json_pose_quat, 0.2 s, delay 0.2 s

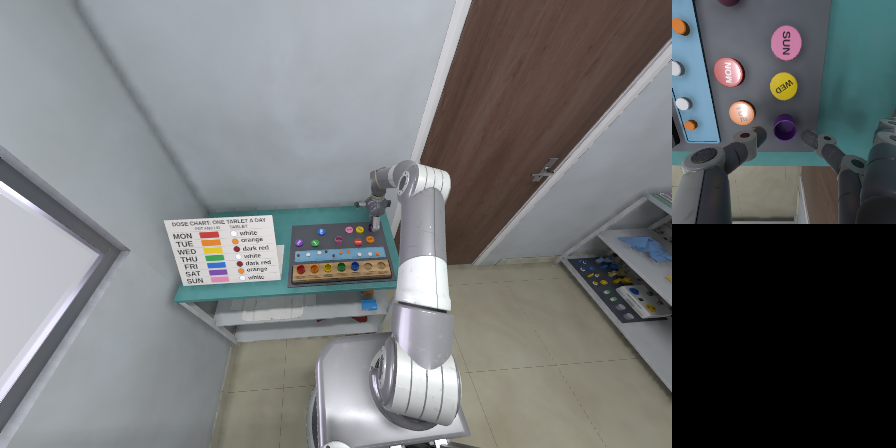R 740 -110 65, 0 0 -100, 100 -7 0, 45, tips 0 -35 176, 30 122 160, 0 33 178, -30 123 159. Base. Camera 17 149 920, 65 -6 -76, -10 -100 0
{"arm": {"position": [0.740, -0.110, 0.065], "rotation": [0.003, 0.732, 0.681, 0.001], "gripper": 0.045, "thumb": [0.000, -0.035, 0.176], "index": [0.030, 0.122, 0.160], "middle": [0.000, 0.033, 0.178], "ring": [-0.030, 0.123, 0.159]}, "base": [0.000, 0.000, 0.000]}

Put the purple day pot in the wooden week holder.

{"arm": {"position": [0.742, -0.111, 0.047], "gripper": 0.032, "thumb": [0.000, -0.028, 0.176], "index": [0.030, 0.125, 0.156], "middle": [0.000, 0.025, 0.178], "ring": [-0.030, 0.125, 0.156]}}
